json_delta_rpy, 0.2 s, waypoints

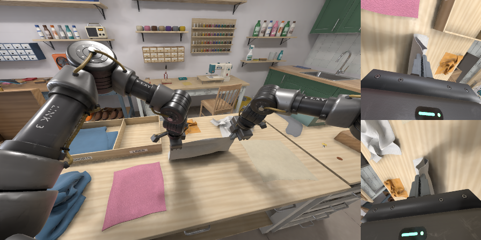R 666 -141 1005, 32 14 -94, -86 -37 -35, 3. L 540 147 1004, 32 14 -94, 86 37 35, 3. Base. Camera 136 20 1447, 80 19 -57, 23 -97 0

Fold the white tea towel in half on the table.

{"right": {"position": {"x": -17.6, "y": -7.4, "z": -19.4}, "rotation": {"roll": 0.2, "pitch": -1.0, "yaw": 0.2}, "grip": 0.00}, "left": {"position": {"x": -17.9, "y": -7.3, "z": -18.2}, "rotation": {"roll": 0.3, "pitch": -0.8, "yaw": 0.0}, "grip": 0.00}}
